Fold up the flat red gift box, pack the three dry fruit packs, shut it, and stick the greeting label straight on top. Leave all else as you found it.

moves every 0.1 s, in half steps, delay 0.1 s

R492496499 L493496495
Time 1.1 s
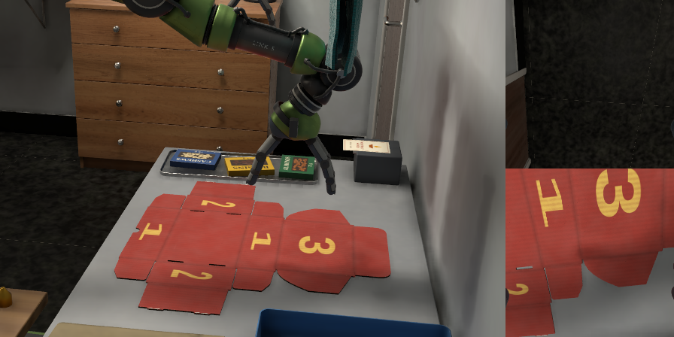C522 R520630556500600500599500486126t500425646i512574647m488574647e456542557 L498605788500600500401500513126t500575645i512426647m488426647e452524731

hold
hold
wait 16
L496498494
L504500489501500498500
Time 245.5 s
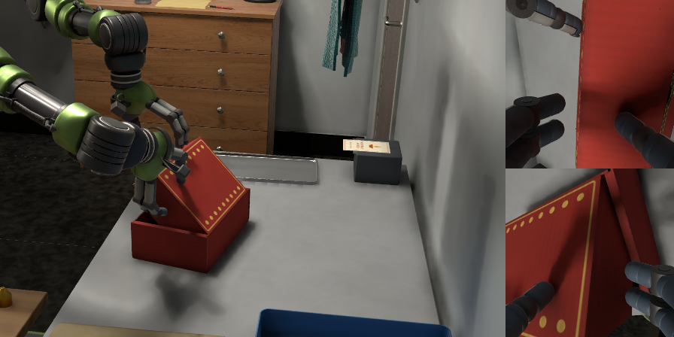C522 R464636554519585550448552432056t500463645i512536647m488536647e374568556 L461625583563574477430567526039t500528645i512472647m488473647e388568661

R517460483483516517500
R530472492478506509500 Lt500501500
R544492503472492501500
R553510512467480493500 Lt500502501
R557520518465474490500
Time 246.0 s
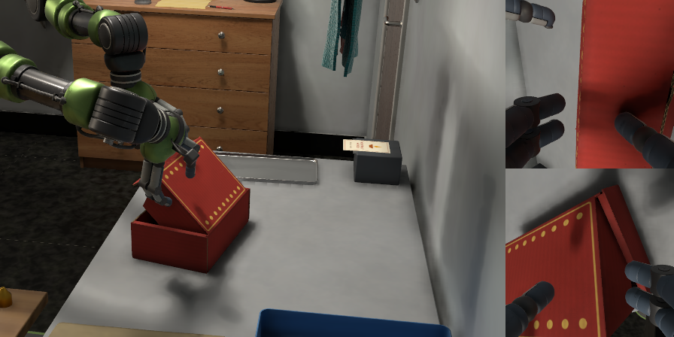C522 R468631551515592537440538430056t500463645i512536647m488536647e374568556 L461625583563574477431567526039t500529645i512472647m488473647e388568661

R556524522466470488500
R556524522466470488500
R556522522464470487500
R556524522464470487500 Lt500501500
R556524522464470487500
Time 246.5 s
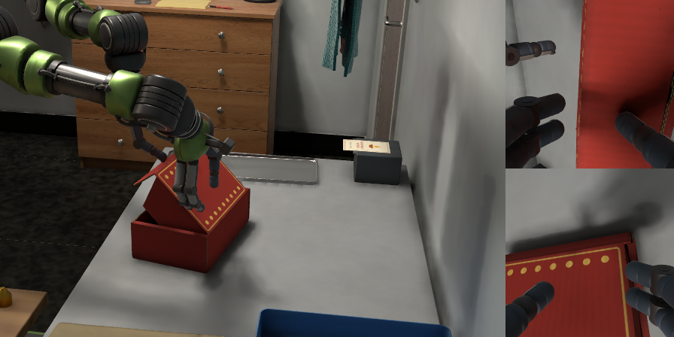C522 R481636555517597515460521411056t500463645i512536647m488536647e384567555 L461625583563574477430567526040t500529646i512472647m488473647e388568661

R556524522466470488500
R553530525468472489500
R548538532472476490500
R537556545482484492500
R526570558489492494500 L497500501
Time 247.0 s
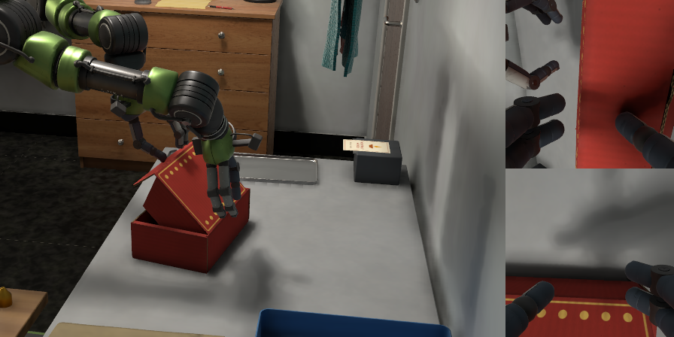C522 R494643559524597495481500402056t500463645i512536647m488536647e395564556 L461625583563574477430567526040t500529646i512472647m488473647e388568661

R505564557 L492504499499502497500
R493546544498498499500 L489508496498504495500
R487522525 L496516494496504492500
R487508512 L506524494
L515530493501500503500t500501500
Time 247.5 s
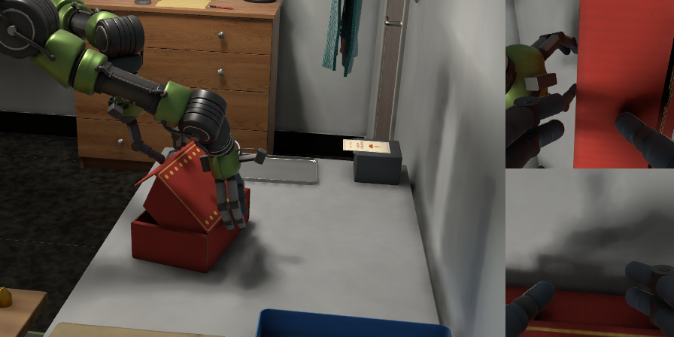C522 R496655569526596491485495401056t500463645i512536647m488536647e401562559 L460626582564573475432569527039t500529646i512472647m488473647e387568662

Rt500499500 L517534493503500510500
L508542496500500500500t500501500
L492548504493500485500
L478554509488500468500
R495500502500500500500 L473556512484500461500
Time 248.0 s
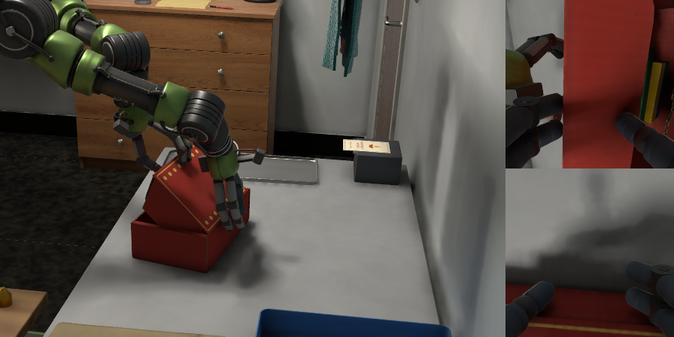C522 R496655569526596492485496401056t500463645i512536647m488536647e400562559 L463634581565572475433569527040t500529645i512472647m488472647e388568660

Rt500499500 L476548508485500463500
L483538507487502472500
L490522505491502482500t500499500i500502499
L495510502
L497502501499500497500t500499501
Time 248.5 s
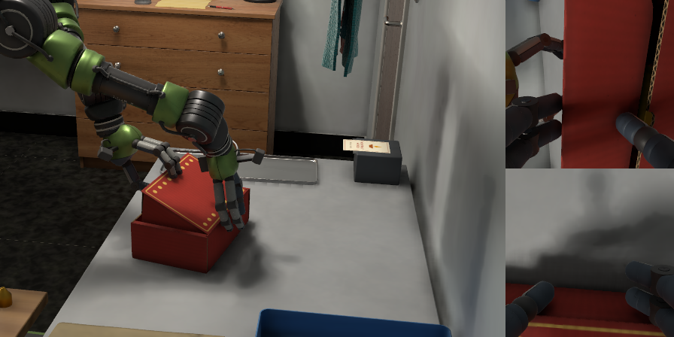C522 R495655570526596492485496401056t500463645i512536647m488536647e401562559 L459643583579552468451585519041t500530645i512471647m488471647e383568667

hold
Lt500496499i500504499m500504499
Lt500494498i500505499m500505499
L497502503502502505500t500496498i500504499m500504499
L496506505506506513500t500500499i500501500m500501500
Rt500498501 L492510510511508523500t500503501i500499500m500499500
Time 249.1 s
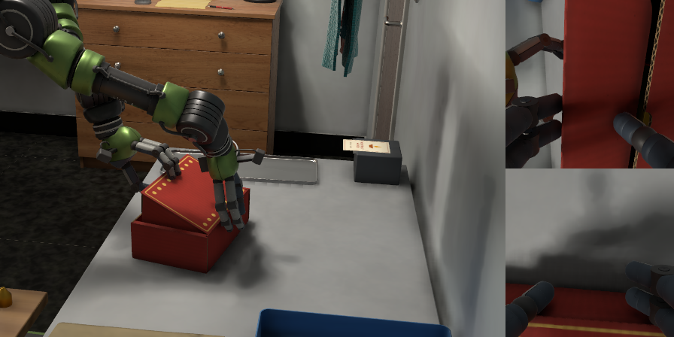C522 R495655570526596492485496401056t500463645i512536647m488536647e401562559 L459644583579552468452586519039t500528645i512472646m488472646e383568667

L490512511513510530500t500504501m500498500
L488514511515508535500i500499500
R497500501t500499500 L487516508517506536500
L487518506518502538500
L487520506518502538500i500502500
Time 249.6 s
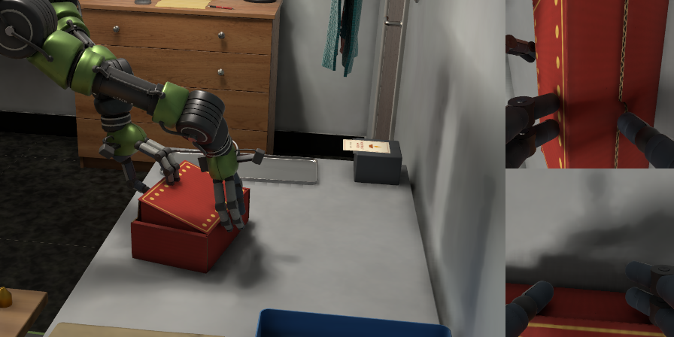C522 R495655570526596492485496401057t500462646i512536647m488536647e400562559 L456647584564571470436571530045t500531645i512468647m488469647e386568664

L490520505518500538500i500503500
L490522503517500536500m500502500
L493522502515500531500i500504500
L495522502511500523500m500503500
Li500504500
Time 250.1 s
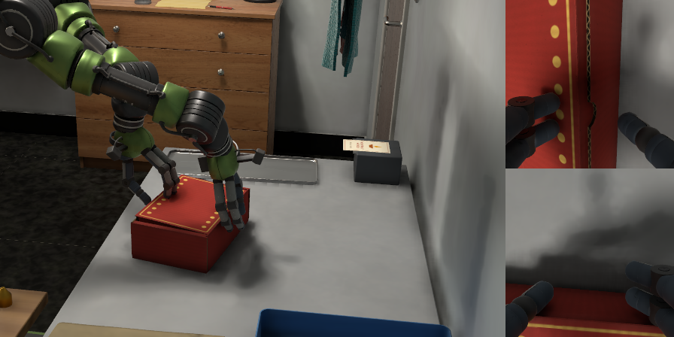C522 R495655570526596492485496401057t500462646i512536647m488536647e400562559 L454652585542588480420547538045t500531645i512468647m488469647e394566654

Li500504499m500503500
L497502501501500503500
Rt500500499 Li500504499
hold
R497496501t500504500i500496500m500496500 L497498501i500502500m500502500
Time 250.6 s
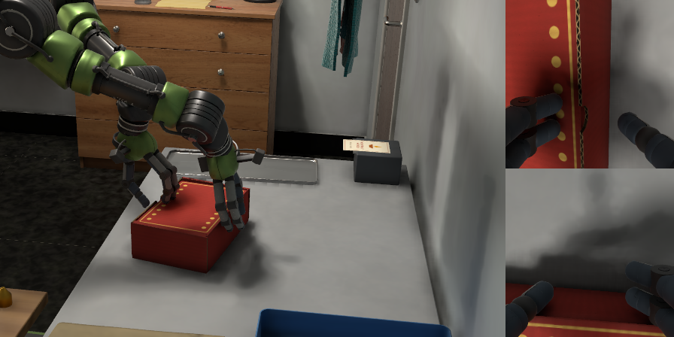C522 R495655570526596492485496401057t500462646i512536647m488536647e400562559 L454654585537591482418541539044t500531645i512470647m488469647e396565651

R503480499t500512500i500488500m500488500 L497484503t500494499i500505499m500505499
R508458496i500488500 L499466508t500487497i500510498m500511498
R509438493500500500500t500507499i500494499m500494499 L515446522499498496500t500479494i500515496m500516496
R504428489500502500500t500517495i500486496m500486496 L535438540497494490500t500503501i500498501m500498501
R492432487501504503500t500502500i500498500m500498500 L558440558496492486500i500493502
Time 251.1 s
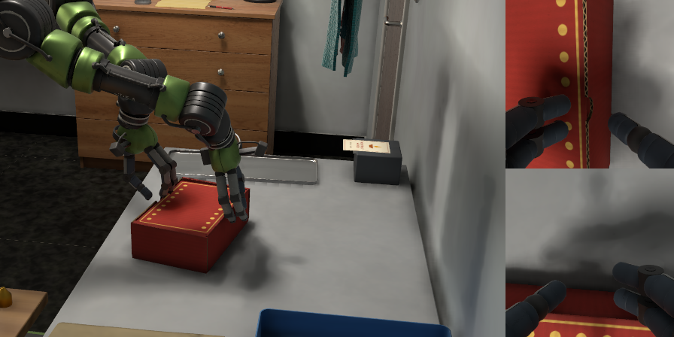C522 R496650569526596492485496401035t500473645i512526647m488526647e399563559 L454649587537591482418541539024t500520643i512479645m488479645e395566653

R484438484501504503500t500506499i500494499m500495499 L572444572495490483500m500491502
R478444484501504503500t500494503i500504502m500504502 L582448580495490483500
R478446484501504503500 L586450581495490483500
R476446483501504503500 L586452581496490482500
R476446483501504503500 L587450579496490482500
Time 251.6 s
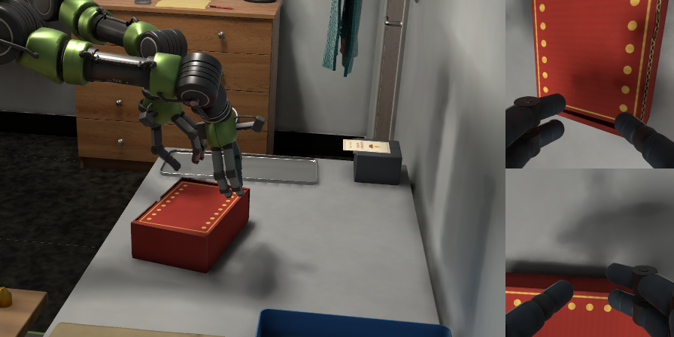C522 R494636566525597492482497402028t500477645i512522646m488522646e392565559 L470637602547586482420551532039t500529645i512473647m488472647e392567661

R476446483501506503500t500499500 L584450580496490482500
R476448483501506503500 L584450580496490482500
R478446484503506503500 L584452580496488482500
R477448486 L584452580496488482500
R477446486503504503500 L586450581496488482500
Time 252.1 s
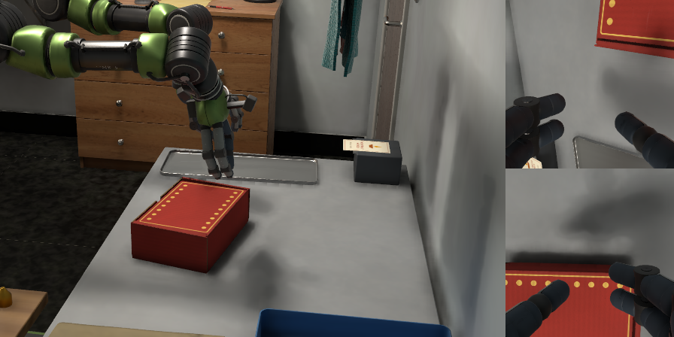C522 R489625562522597493478498402031t500475646i512524647m488523647e387566558 L489626619559579483425562525039t500529645i512472647m488472647e392568664

R476446483501504503500 L586450581498490482500
R476446483501504503500 L585450578498490482500
R476448483501504503500 L587450579496490482500
R476448483501504503500 L584450580496490482500
R476446483501506503500 L584450580495490483500
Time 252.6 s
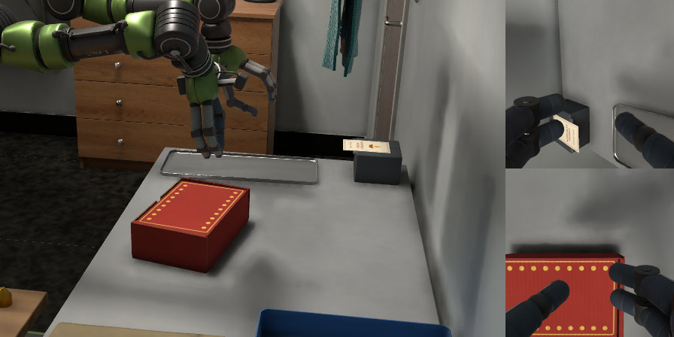C522 R484613558520598494476499403031t500475646i512524647m488523647e383567558 L508616637570570486433572517039t500529645i512472647m488472647e398567665

R476446483501506503500 L584450580495488483500
R476446483503504503500 L585452578495488483500
R476448483502504505500 L586452581496488482500
R478448484 L583452578496490482500
R481456487501504503500 L570458567497492484500
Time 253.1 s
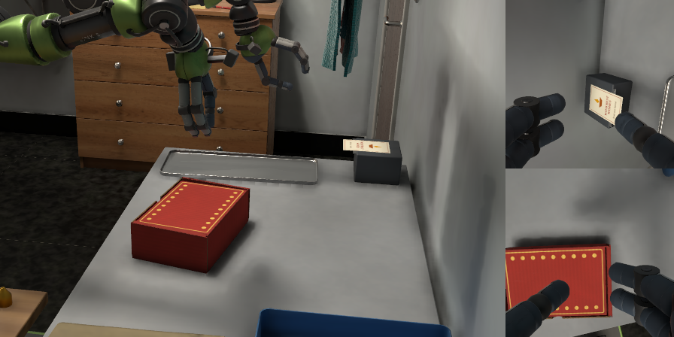C522 R479602554518598495472500404031t500475646i512524647m488523647e382567557 L528605654579560489441580509039t500529645i512472647m488472647e408565667

R484466490 L552466550498494489500
R489480494 L529480531
hold
R496496499
L498498499
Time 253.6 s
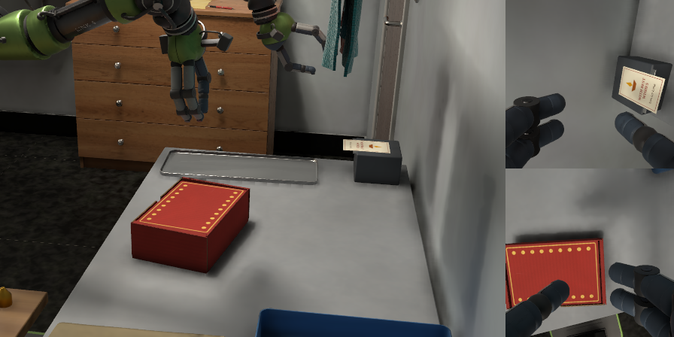C522 R477595552517598495471500404031t500475646i512524647m488523647e382567557 L539599665584553491447585505039t500529645i512472647m488472647e415562670

hold
hold
hold
L498498499
L497498497
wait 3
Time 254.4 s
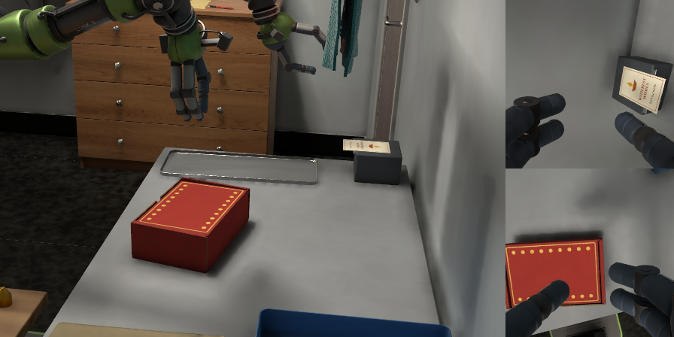C522 R477595552517598495471500404031t500475646i512524647m488523647e382567557 L539599664584553491447585505039t500529645i512472647m488472647e415562669

hold
R497502501 L497502501
R497512501e503512499 L497510501e502512501
R497526501e504526499 L497524501e502526501
R498542499e504542499 L498540499e502542501
R498554499e502550501 L498554499e502548501
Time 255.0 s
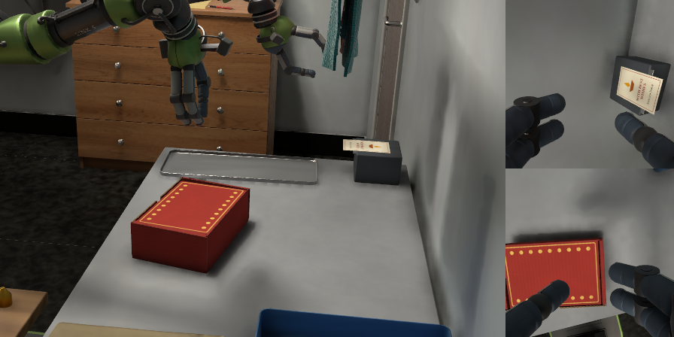C522 R477597552517598495471500404031t500475646i512524647m488523647e382569557 L539601664584553491447585505039t500529645i512472647m488472647e415564669

R498560499e500552500 L498560499e502552501
R497558501e500552500 L498560499e502552501
R497554501e502552501 L497554501e502552501
R497550501e503552499 L497550501e502552501
R496550499e503552499 L497548501e502552501
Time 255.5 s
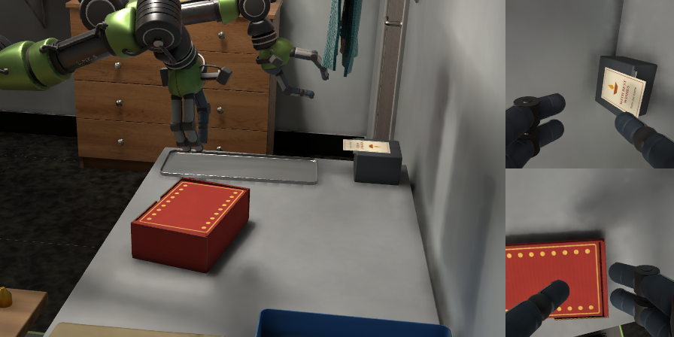C522 R477611552517598495471500404031t500475646i512524647m488523647e381580557 L539614664584553491447585505039t500529645i512472647m488472647e415575669

R498552499e503552499 L498552499e503552499
R498550499e503552499 L498550499e503552499
R498550499e504552499 L498550499e503552499
R498550499e504552499 L498550499e502552501
R497552501e503552499 L497550501e502552501
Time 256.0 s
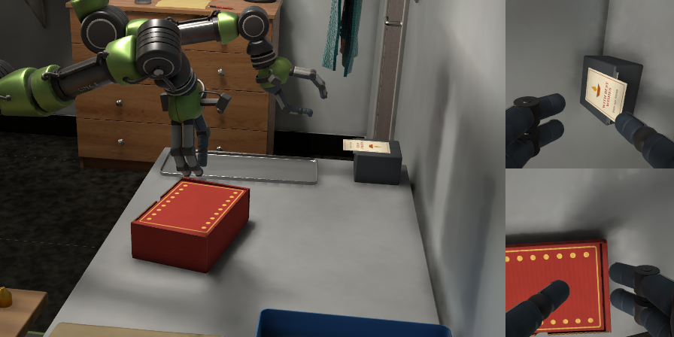C522 R477622552517598495471500404031t500475646i512524647m488523647e381592557 L539626664584553492447585505039t500529645i512472647m488472647e415587669

R497548501e504552499 L497548501e502552501
R497540501e507552498 L497538501e503552499
R498524499e507538498 L498526499e504538499
hold
R498502499
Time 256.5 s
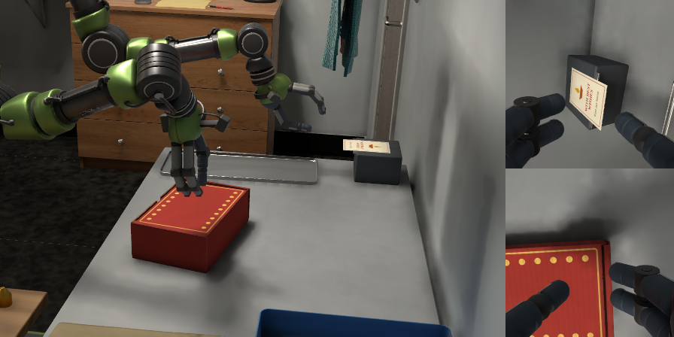C522 R477631552517598495471500404031t500475646i512524647m488523647e382603557 L539635664584553492447585505039t500529645i512472647m488472647e415598669

hold
hold
hold
L508514507498500493500t500497500i500503500m500503500
L519530517499500485500t500489500i500511500m500511500
L534556529497500473500t500493498i500505499m500505499
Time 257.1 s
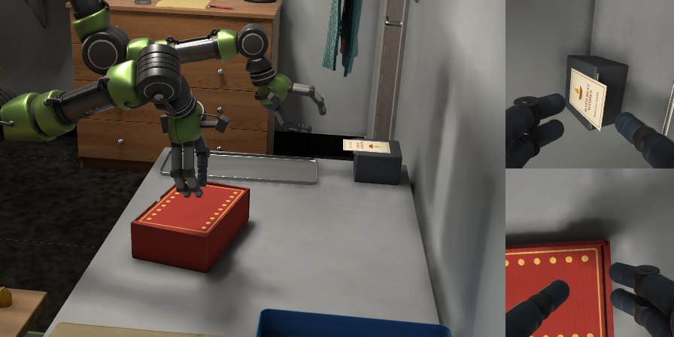C522 R477631552517598495471500404031t500475646i512524647m488523647e382603557 L539635665585552491448585505039t500529645i512473647m488473647e415599670

L547572535497502467500t500498500i500502500m500502500
L557580537495502465500t500498500i500502500m500502500
L563574533495502465500t500488496i500510497m500510497
L563554520497500473500t500498500i500503500m500503500
L557534507498500482500t500495499i500504499m500504499
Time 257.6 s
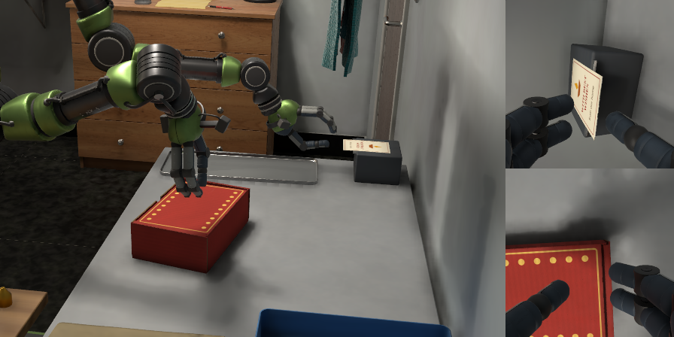C522 R477631552517598495471500404031t500475646i512524647m488523647e382603557 L549648671593534489466594504025t500521645i512479646m488479646e418597672

L542514500t500488496i500510497m500510497
L527506497t500499500i500501500m500501500
L513500498501500498500t500492497i500508498m500508498
Lt500508504i500495503m500495503
L500496500
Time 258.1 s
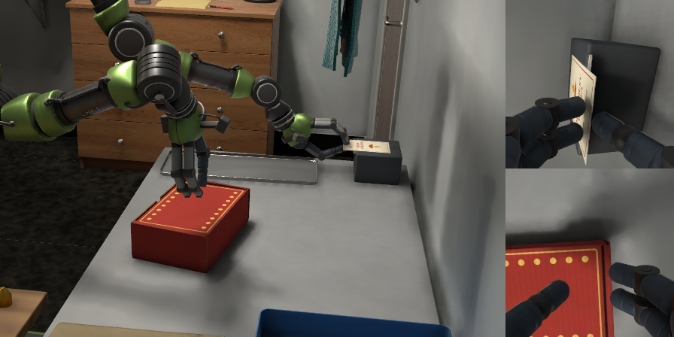C522 R477631552517598495471500404031t500475646i512524647m488523647e382603557 L559654672596524489476597502005t500511642i512488644m488488644e429592673

Li500494502
hold
Lt500496500i500504500m500504500
Lt500495500m500505500
Lt500495500m500506500
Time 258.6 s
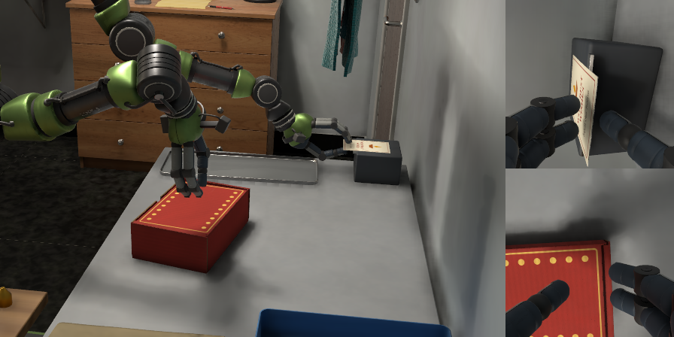C522 R477631552517598495471500404031t500475646i512524647m488523647e382603557 L560654672596524489476597503015t500516646i512484646m488485647e429591673

Lt500495500i500505500m500505500
Lt500495500i500505500m500506500
Lt500495500i500505500m500506500
Lt500495500i500505500
Lt500498498i500501499m500503498
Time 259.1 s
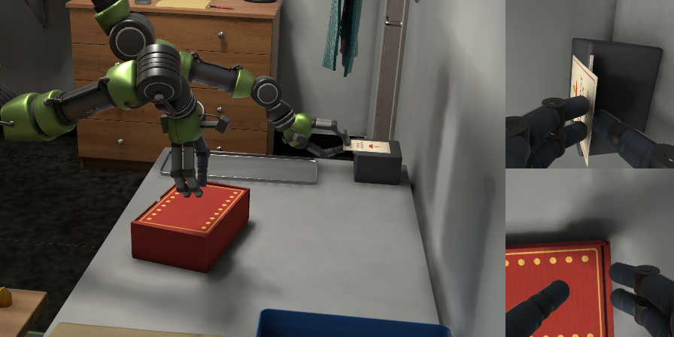C522 R477631552517598495471500404031t500475646i512524647m488523647e382603557 L559654672596524489476597503000t500509646i512492647m488492647e429591673

Lt500493496i500504497m500506496
L491494501t500489494i500508496m500510495
L480492502t500488494i500509496
L463486504
L447480505m500510495
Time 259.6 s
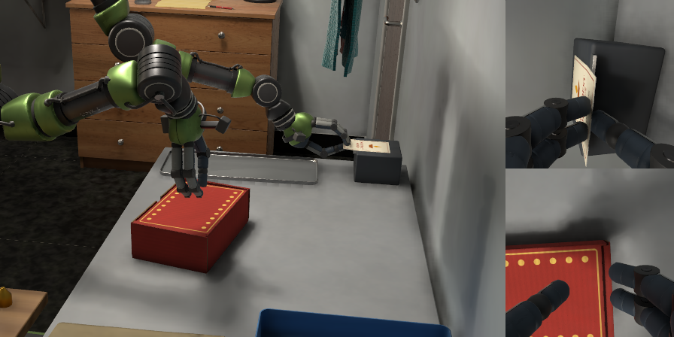C522 R477631552517598495471500404031t500475646i512524647m488523647e382603557 L559653672597524489476597503000t500507645i512493646m488493647e428592673

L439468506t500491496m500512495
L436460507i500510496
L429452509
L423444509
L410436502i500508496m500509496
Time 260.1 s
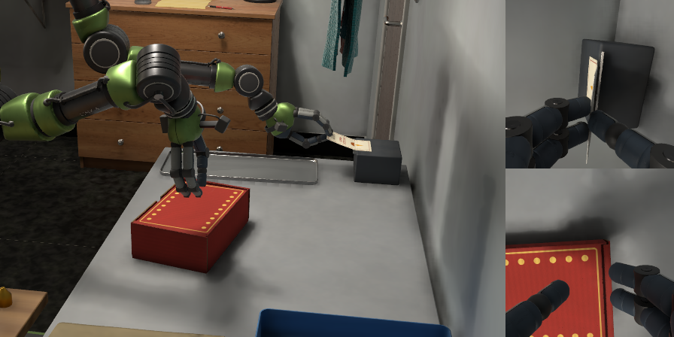C522 R477631552517598495471500404031t500475646i512524647m488523647e382603557 L547647673596524489476597503000t500507645i512494646m488495646e412599672

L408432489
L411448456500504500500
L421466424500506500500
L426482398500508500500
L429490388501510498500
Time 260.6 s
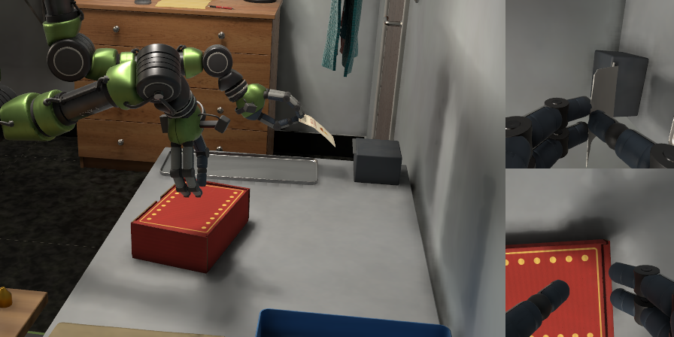C522 R476631552517598495471500404031t500475646i512524647m488523647e382603557 L528635668596525488475597503000t500507644i512493646m488495646e392604670

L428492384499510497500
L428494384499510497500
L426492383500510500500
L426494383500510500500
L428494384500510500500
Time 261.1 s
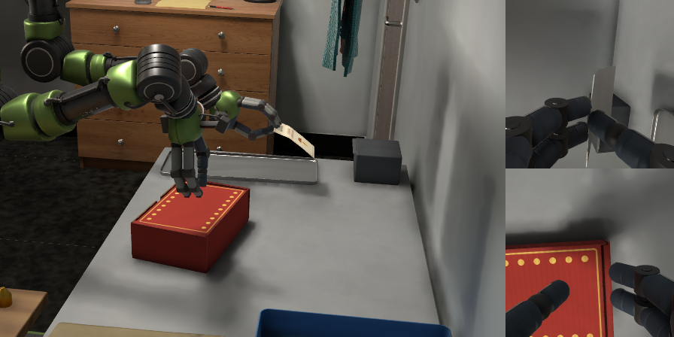C522 R477631552517598495471500404031t500475646i512524647m488523647e382603557 L513634643595524481476597505000t500507644i512493646m488495646e379605670

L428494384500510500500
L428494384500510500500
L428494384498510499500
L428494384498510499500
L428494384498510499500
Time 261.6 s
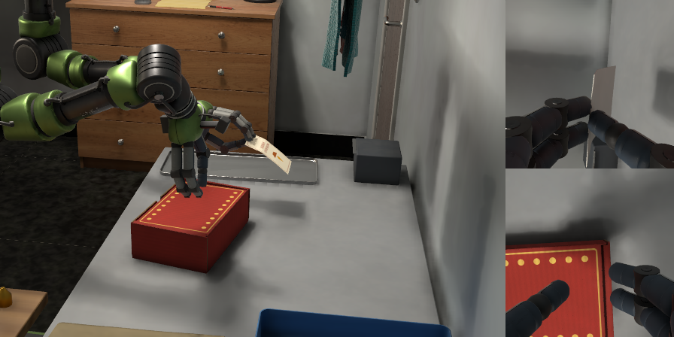C522 R477631552517598495471500404031t500475646i512524647m488523647e382603557 L497632617594524475476597506000t500507644i512493646m488495646e375604674

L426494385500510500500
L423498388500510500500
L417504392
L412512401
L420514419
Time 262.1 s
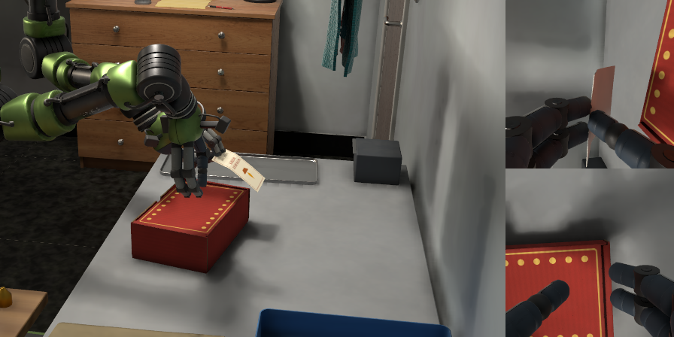C522 R477631552517598495471500404031t500475646i512524647m488523647e382603557 L481632591592524469477597508000t500507644i512493646m488495646e378605673

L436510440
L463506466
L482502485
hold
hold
